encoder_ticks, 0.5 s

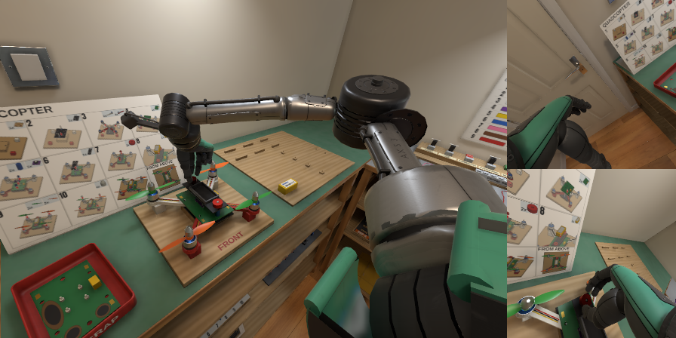R joints 126 54 -120 104 67 -84 99, 558 -309 974, -1 1 -100, 64 -77 -1, 23, tips 14 28 124, 23 66 125, 6 65 124, -10 43 56, -22 42 51. L joints 52 75 -14 130 74 -94 42, 432 286 1086, 1 0 -100, -100 1 -1, 96, tips 15 12 123, 21 -106 124, 4 -106 125, -13 -107 122, -28 -104 102. Torso joints 229. Base. Head -46 26. Camera 128 -66 1302, 56 -64 -52, -71 -70 10
3476,2668,686,3226,2812,1089,3178,23,14,28,124,23,66,125,6,65,124,-10,43,56,-22,42,51,2644,2902,1890,3531,2893,976,2526,96,15,12,123,21,-106,124,4,-106,125,-13,-107,122,-28,-104,102,229,0,0,2048,1528,2345

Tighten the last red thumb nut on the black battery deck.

3461,2857,719,3241,2974,1449,2381,30,14,25,124,23,69,125,7,70,125,-10,39,64,-21,40,57,2644,2901,1888,3530,2891,976,2525,96,15,12,123,21,-106,124,4,-106,125,-13,-107,122,-28,-104,102,229,0,0,2048,1529,2344
